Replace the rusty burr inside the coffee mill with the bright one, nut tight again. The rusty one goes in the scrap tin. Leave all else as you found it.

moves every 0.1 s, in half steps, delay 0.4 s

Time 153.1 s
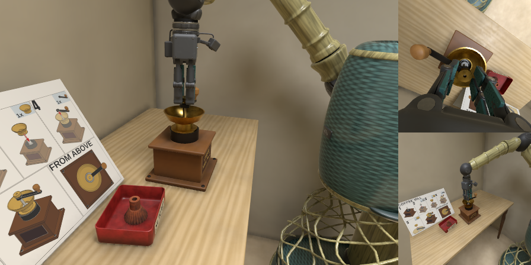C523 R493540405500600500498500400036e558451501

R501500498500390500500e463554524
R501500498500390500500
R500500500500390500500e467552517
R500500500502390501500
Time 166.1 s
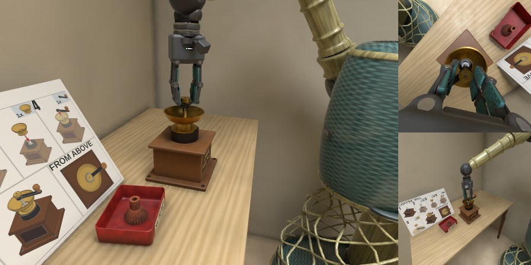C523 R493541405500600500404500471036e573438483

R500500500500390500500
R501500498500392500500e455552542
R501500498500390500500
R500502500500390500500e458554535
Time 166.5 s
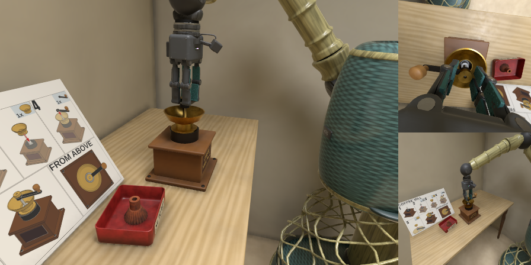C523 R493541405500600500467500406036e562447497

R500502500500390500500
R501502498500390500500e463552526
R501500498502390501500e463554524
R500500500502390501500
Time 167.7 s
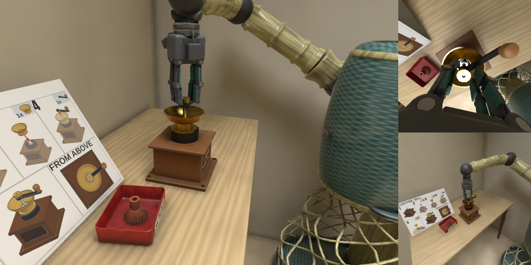C523 R493541405500600500583500555036e538480516

R500500500500396500500e481540502
R501500498500396500500
R500500500500426500500e488528501
R503500499500470500500
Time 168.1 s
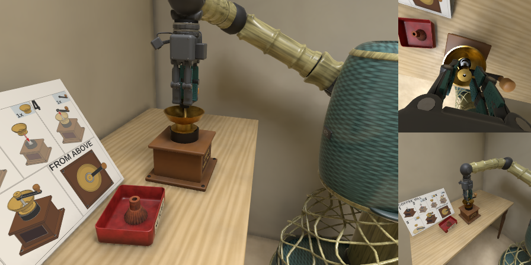C523 R493541405500600500518500598036e533490518

hold
R500500500
R500500500500500500481
R500500500500510500500
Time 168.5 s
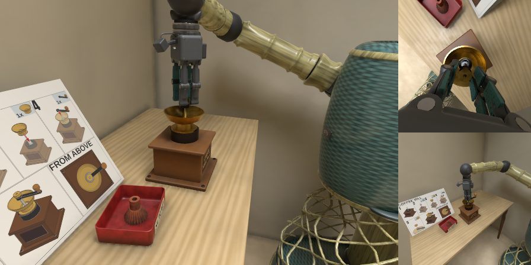C523 R493541405500600500459500591036e530497518

R500500500500526500500
R503500499502556501500e507482499
R504500500500586500500
R504498502500602500500e518462500
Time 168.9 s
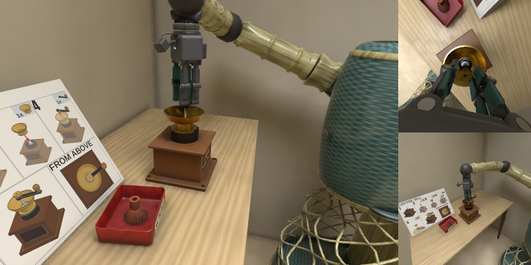C523 R493541405500600500458500591030e530497518

R504498502501606498500
R504498502501608498500e520460496
R504498502500608500500
R504498502500608500500e521458493
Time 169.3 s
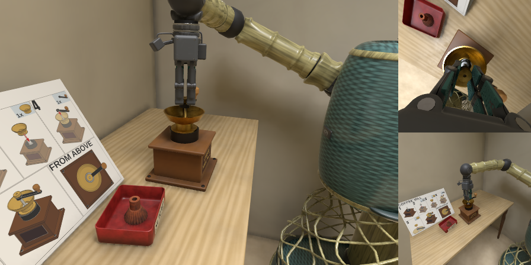C523 R493541405500600500504500600025e532493518

R504498502501610498500
R504498502501612498500e526452488
R505498503501612498500
R505498503501612498500e529452483
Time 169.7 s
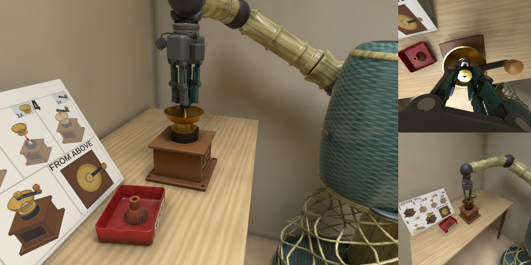C523 R493541404500600499574501567025e536484517

R505498503501614498500
R505498503501612498500e534450477
R505498503501612498500
R505498503501612498500e537448471
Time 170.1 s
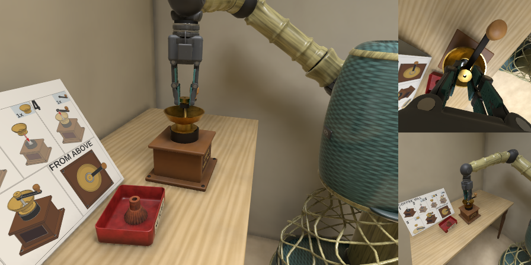C523 R493541404499600499600501491025e541474515

R505498503501612498500
R505498503501612498500e540448464
R505498503501612498500
R505498503499612497500e545450455
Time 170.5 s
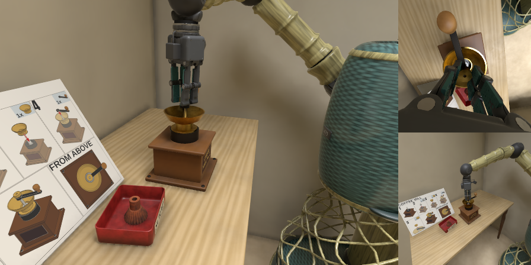C523 R493541405499600500560500420025e549464510

R506498501501612498500
R506498501501612498500e549454446
R506498501501612498500
R506498501501614498500e552458436
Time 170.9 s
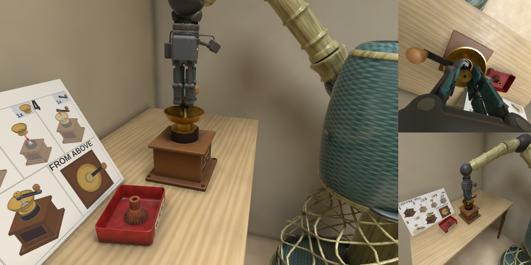C523 R493541405499600500482500402025e557453502

R504498500501612498500
R504498500501612498500e554464426
R504498500503610499500
R504498500503590499500e544480433
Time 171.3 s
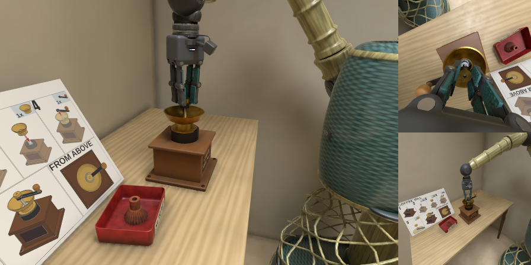C523 R493541405500600499415500448025e567443491

R504498502503548499500
R504498502500516500500
hold
hold
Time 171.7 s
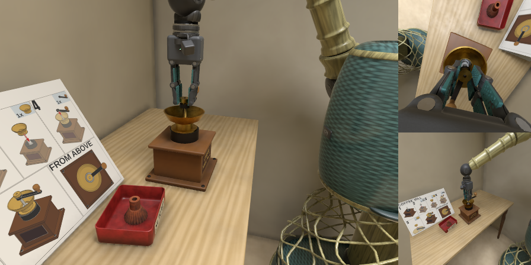C523 R493541405500600500403500526025e578435475

R502498501
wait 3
R500500500
hold
hold
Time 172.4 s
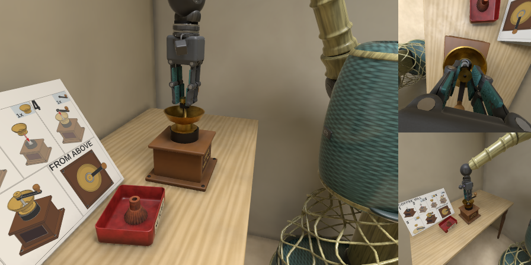C523 R493541405500600500407500538025e581435471

hold
R502498501500484500511
R504498502500464500500
R504498502502434501500e470514548
R503498499502406501500
R498500499500392500500e446532574
R498500499500388500500
R500500500501388498500e447542567
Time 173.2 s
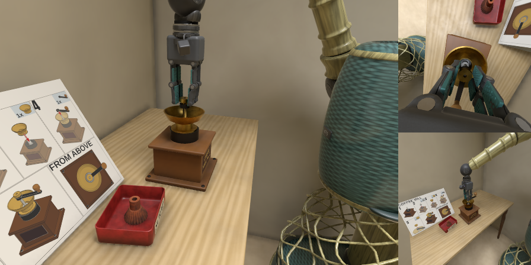C523 R493541405500600500403500526037e580435474

R503500499501390498500
R500502500500392500500e449548557
R500500500500388500500
R500500500500390500500e454552548
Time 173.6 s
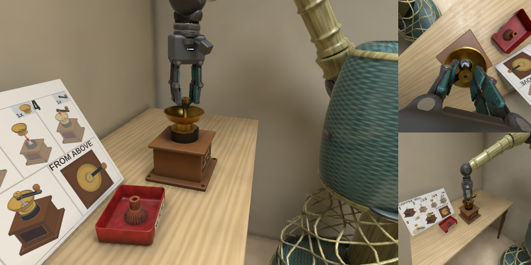C523 R493541405499600500412500452036e570441488

R501500498500390500500
R500502500500392500500e457552537
R500500500500390500500
R500500500500390500500e461554530
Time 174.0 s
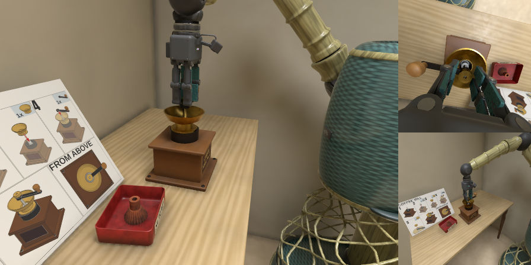C523 R493541405500600500477500403036e559451501

R501500498500390500500
R500502500500390500500e465552521
R501500498500388500500e466552519
R500500500500392500500e470550516
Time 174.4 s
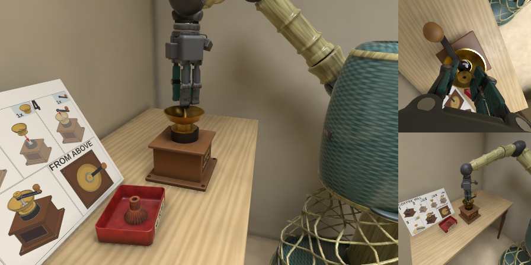C523 R493541405500600500556500417036e550462509

R500500500502390501500e471548513
R503502499502390501500
R501502498500392500500e475546510
R501500498500392500500
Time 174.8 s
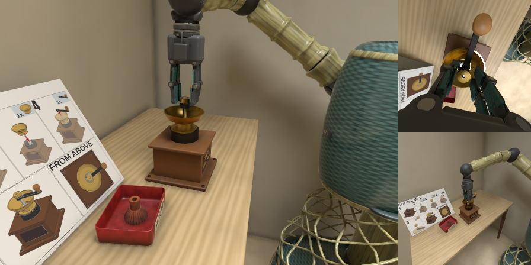C523 R493541405500600500599500486036e542474515

R500500500500394500500e479544507
R500500500500396500500
R500500500500396500500e480542504
R500500500500394500500
